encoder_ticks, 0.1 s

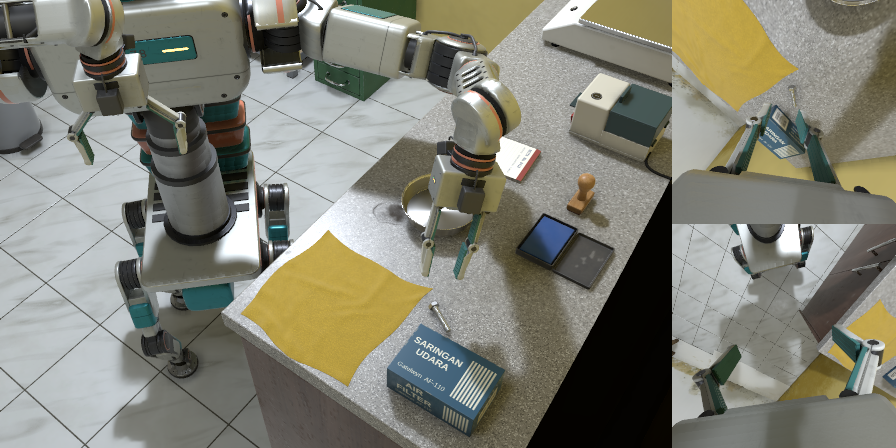R joints 133 10 -91 95 -90 113 -132, 419 7 225, 0 0 -100, 0 100 0, 144. L joints 88 60 -57 78 -131 119 151, 650 486 117, 27 -23 -94, 12 97 -20, 45. Torso joints 234. Camera 1320 269 993, -67 5 -74, 13 99 -5
3561,2167,1007,3126,1022,3330,543,144,3052,2735,1400,2934,557,3397,3771,45,234

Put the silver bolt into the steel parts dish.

3561,2166,1008,3127,1023,3330,543,144,3113,2603,1248,2790,420,3501,3809,45,234
